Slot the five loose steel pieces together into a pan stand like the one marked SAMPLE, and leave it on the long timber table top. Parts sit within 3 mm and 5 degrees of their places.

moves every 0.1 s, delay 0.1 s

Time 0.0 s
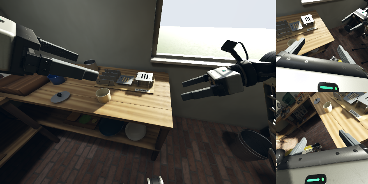C541 R540552313420556522542526587110e608578263 L469524303555561556569505427110e385538267 E493541

hold
R500503500 L500503500
R500510500e500510499 L500510500e500510500
R500517500e500518501 L500517500e500518500
R500521500e500521501 L500521500e500521501
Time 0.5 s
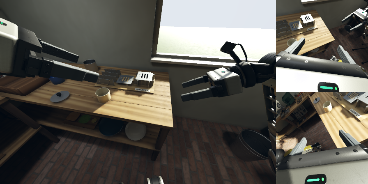C541 R540552313420556522542526587110e608578263 L469525303555561556569505427110e385539267 E493541

R500519500e501519501 L500519500e500519501
R500513500e501514502 L500514500e501514501
R500506500
R500501500
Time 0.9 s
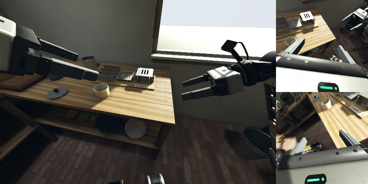C541 R540552313420556522542526587110e608578263 L469524303555561556569505427110e385538267 E493541

hold
hold
hold
B500500501
B500500509
